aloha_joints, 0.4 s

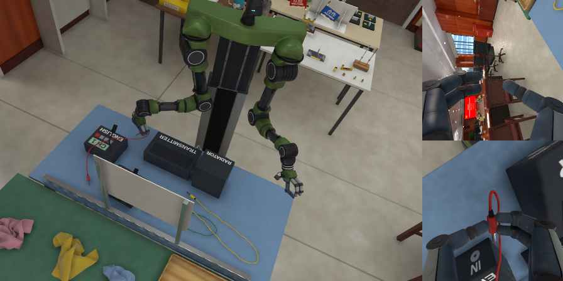R joints 66 -22 116 -22 -83 -115, 175 -450 72, 17 19 -97, 62 74 26, 8, tips 0 -13 128, 12 12 130, -12 12 130. L joints 25 -10 125 0 -80 0, 530 432 287, 88 41 -26, -24 -11 -97, 32, tips 0 25 130, 12 -24 131, -12 -24 130. Torso joints 738. Base. Camera 1357 -99 1631, -62 4 -78, -14 98 16
[0.442, -0.174, 2.180, 0.005, -1.396, -0.005, 0.25, 0.000, 0.025, 0.130, 0.012, -0.024, 0.131, -0.012, -0.024, 0.130, 1.147, -0.380, 2.027, -0.389, -1.446, -2.007, 0.07, 0.000, -0.013, 0.128, 0.012, 0.012, 0.130, -0.012, 0.012, 0.130, 0.738, 0.000, 0.000, 0.000]

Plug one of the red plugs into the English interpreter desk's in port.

[0.442, -0.174, 2.180, 0.005, -1.396, -0.005, 0.25, 0.000, 0.025, 0.130, 0.012, -0.024, 0.131, -0.012, -0.024, 0.131, 1.235, -0.291, 1.877, -0.318, -1.322, -2.206, 0.00, 0.000, -0.004, 0.122, 0.012, 0.004, 0.126, -0.012, 0.005, 0.126, 0.738, 0.000, 0.000, 0.000]
